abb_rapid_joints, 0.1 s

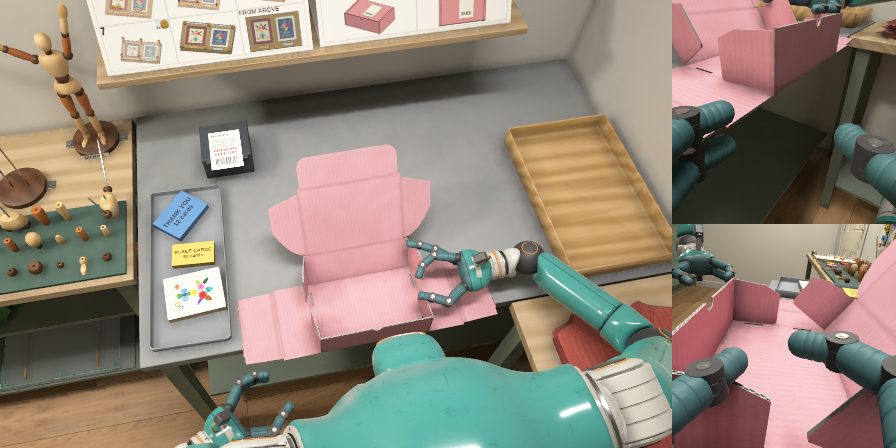R joints 22 47 -32 89 140 -63 -21, 375 -113 863, -1 100 -6, 99 2 17, 63, tips 0 -30 144, 12 11 141, -12 89 139. L joints 18 84 -87 116 44 50 79, 217 224 820, 50 -86 -14, -86 -50 1, 59, tips 0 39 145, 12 -37 147, -12 -37 147. Torso joints 482. Base. Camera -94 170 1944, 51 -11 -85, -20 -98 1
T_ROB_R: MoveAbsJ [21.6,47.2,-32.0,89.4,139.7,-62.9,-21.3], vmax, fine, tool0;
T_ROB_R: g_MoveTo 63.1;
T_ROB_R: Set_thumb [0.0,-30.5,144.3];
T_ROB_R: Set_index [11.5,10.6,141.1];
T_ROB_R: Set_middle [-11.5,88.9,138.5];
T_ROB_L: MoveAbsJ [18.4,84.2,-86.8,115.5,43.6,49.7,79.1], vmax, fine, tool0;
T_ROB_L: g_MoveTo 59.4;
T_ROB_L: Set_thumb [0.0,39.3,145.3];
T_ROB_L: Set_index [11.5,-37.2,146.6];
T_ROB_L: Set_middle [-11.5,-37.2,146.6];
Set_torso [482.0];
Set_base [0.0,0.0,0.0];

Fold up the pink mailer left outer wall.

T_ROB_R: MoveAbsJ [21.6,47.0,-32.3,88.7,139.6,-63.2,-21.3], vmax, fine, tool0;
T_ROB_R: g_MoveTo 65.4;
T_ROB_R: Set_thumb [0.0,-34.0,144.9];
T_ROB_R: Set_index [11.5,10.4,140.8];
T_ROB_R: Set_middle [-14.5,87.5,139.2];
T_ROB_L: MoveAbsJ [18.4,84.3,-86.7,115.6,43.6,49.7,79.0], vmax, fine, tool0;
T_ROB_L: g_MoveTo 59.5;
T_ROB_L: Set_thumb [0.0,39.1,145.3];
T_ROB_L: Set_index [11.5,-37.5,146.6];
T_ROB_L: Set_middle [-11.5,-37.5,146.7];
